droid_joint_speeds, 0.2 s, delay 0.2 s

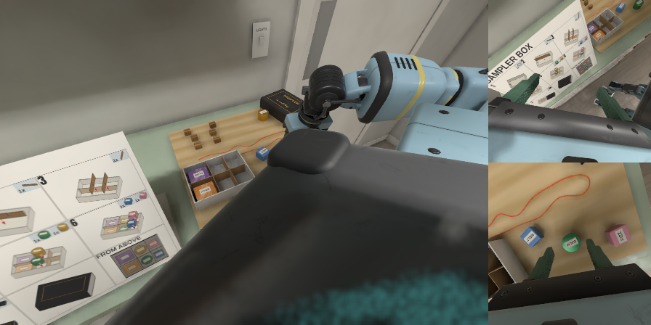R joints 101 110 -87 139 -104 79 67, 281 -480 982, 19 -14 -97, -59 -81 0, 62. L joints 107 47 -36 139 -77 99 18, 328 146 1232, 41 -45 -80, -90 -33 -28, 110. Torso joints 461. Base. Head -49 49. Camera 130 -59 1375, 43 -50 -76, -76 -65 0

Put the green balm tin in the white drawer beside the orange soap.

[-0.15, -0.06, -0.21, -0.06, -0.26, -0.26, 0.09, 0.43, 0.00, 0.00, 0.00, 0.00, 0.00, 0.00, 0.00, 0.00, 0.000, 0.000, 0.000, 0.00, 0.00, 0.00]
